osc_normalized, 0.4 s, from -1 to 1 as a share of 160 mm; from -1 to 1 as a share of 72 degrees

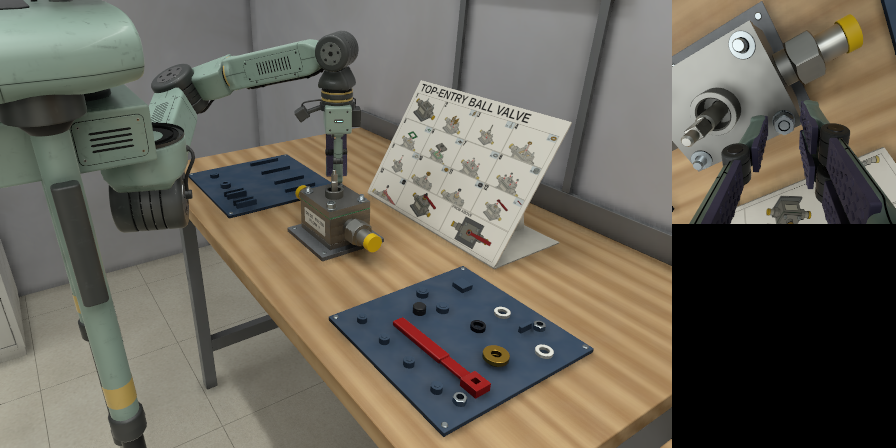R 622 63 119, 0 0 -100, 46 89 0, 27. Base. Camera 73 -834 534, 46 76 -46, 85 -52 0

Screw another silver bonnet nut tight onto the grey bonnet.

[0.049, -0.327, 0.117, -0.001, -0.001, 0.342, 0.56, 0.000, 0.000, 0.000]
